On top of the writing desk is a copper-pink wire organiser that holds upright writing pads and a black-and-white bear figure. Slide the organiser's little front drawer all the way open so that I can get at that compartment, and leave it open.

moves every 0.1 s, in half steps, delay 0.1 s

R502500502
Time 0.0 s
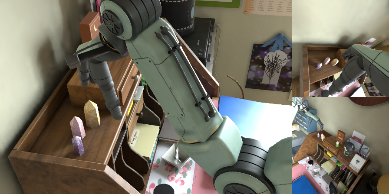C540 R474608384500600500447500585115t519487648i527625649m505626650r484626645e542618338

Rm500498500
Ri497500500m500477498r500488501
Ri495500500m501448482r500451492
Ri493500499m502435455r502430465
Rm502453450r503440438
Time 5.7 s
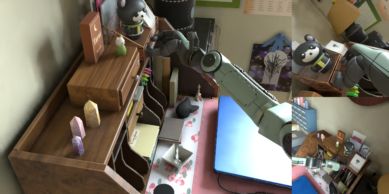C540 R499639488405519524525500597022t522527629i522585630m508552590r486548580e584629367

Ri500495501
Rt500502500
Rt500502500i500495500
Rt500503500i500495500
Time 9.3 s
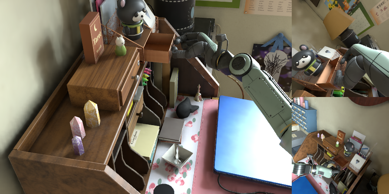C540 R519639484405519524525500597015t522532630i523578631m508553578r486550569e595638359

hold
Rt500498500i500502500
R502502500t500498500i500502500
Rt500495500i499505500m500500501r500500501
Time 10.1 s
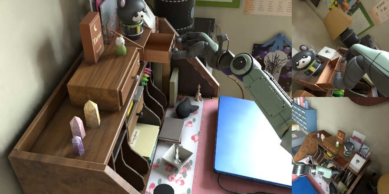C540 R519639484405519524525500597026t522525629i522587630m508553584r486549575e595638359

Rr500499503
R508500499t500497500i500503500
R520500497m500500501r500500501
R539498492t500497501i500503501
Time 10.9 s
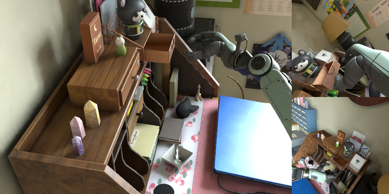C540 R533637481405519525525500597038t518517638i520596640m508552589r486549579e600642355

R549488488i500503506
R529492493t501498502
Rt500499500
R500500500t499500500
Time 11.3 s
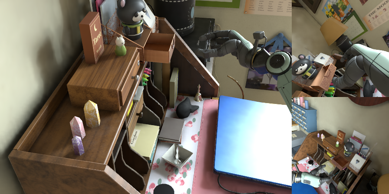C540 R543635478405519524525500597045t520512647i519600648m508552589r486549579e605644352

Rt500499500
hold
hold
hold
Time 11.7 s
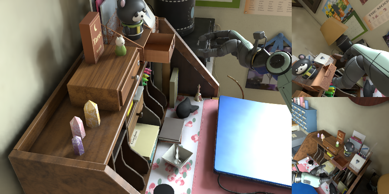C540 R542635478405519524525500597046t520511647i519600649m508552589r486549579e605644352

hold
hold
hold
hold
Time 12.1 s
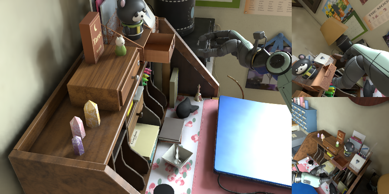C540 R542635478405519524525500597046t520511647i519600649m508552589r486549579e605644352

hold
hold
hold
hold
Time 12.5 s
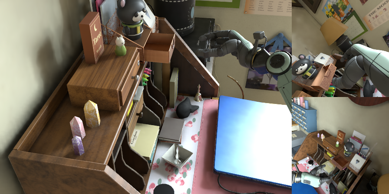C540 R542635478405519524525500597046t520511647i519600649m508552589r486549579e605644352

hold
hold
hold
hold
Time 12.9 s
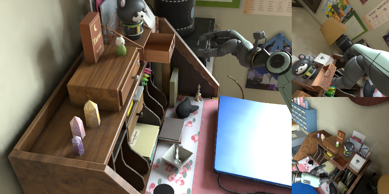C540 R542635478405519524525500597046t520511647i519600649m508552589r486549579e605644352

done
